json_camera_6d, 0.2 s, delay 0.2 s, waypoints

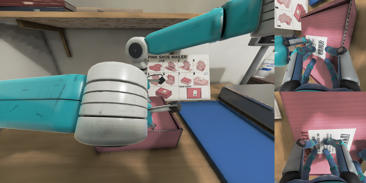R 5 52 395, 0 86 51, -68 38 -63, 27, tips 0 -20 123, 20 0 123, 0 20 123, -20 0 123. L 9 78 302, 15 30 94, 78 55 -30, 38, tips 0 26 123, 25 0 123, 0 -25 123, -26 0 123. Base. Head -3 29. Camera 341, 0 -88 -48
{"right": {"position": [0.005, 0.052, 0.395], "rotation": [0.734, 0.351, -0.581, -0.679, 0.376, -0.631], "gripper": 0.027, "thumb": [0.000, -0.020, 0.123], "index": [0.020, 0.000, 0.123], "middle": [0.000, 0.020, 0.123], "ring": [-0.020, 0.000, 0.123]}, "left": {"position": [0.009, 0.078, 0.302], "rotation": [0.607, -0.780, 0.155, 0.781, 0.549, -0.298], "gripper": 0.038, "thumb": [0.000, 0.026, 0.123], "index": [0.025, 0.000, 0.123], "middle": [0.000, -0.025, 0.123], "ring": [-0.026, 0.000, 0.123]}, "base": [0.000, 0.000, 0.000], "head": [-0.049, 0.498]}

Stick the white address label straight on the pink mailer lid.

{"right": {"position": [0.005, 0.055, 0.396], "rotation": [0.734, 0.346, -0.584, -0.679, 0.376, -0.631], "gripper": 0.029, "thumb": [0.000, -0.021, 0.123], "index": [0.022, 0.000, 0.124], "middle": [0.000, 0.023, 0.124], "ring": [-0.022, 0.000, 0.125]}, "left": {"position": [-0.004, 0.090, 0.253], "rotation": [0.631, -0.735, 0.249, 0.770, 0.555, -0.316], "gripper": 0.039, "thumb": [0.000, 0.027, 0.123], "index": [0.026, 0.000, 0.123], "middle": [0.000, -0.026, 0.123], "ring": [-0.026, 0.000, 0.123]}, "base": [0.000, 0.000, 0.000], "head": [-0.059, 0.504]}
